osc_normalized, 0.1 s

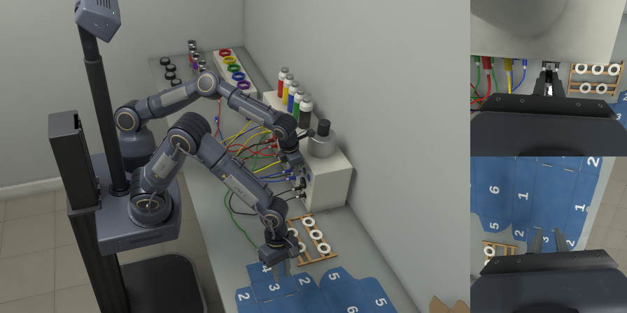R 385 -557 157, 7 -25 -97, -96 -27 0, 24. L 599 -146 157, 26 -1 -96, -1 -100 0, 13. Base. Camera 19 -1293 1301, 22 73 -65, 96 -29 0

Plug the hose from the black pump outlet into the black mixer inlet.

[0.000, 0.000, 0.000, 0.000, 0.000, 0.000, 0.56, 0.033, -0.002, 0.002, 0.006, -0.006, 0.007, 1.00, 0.000, 0.000, 0.000]
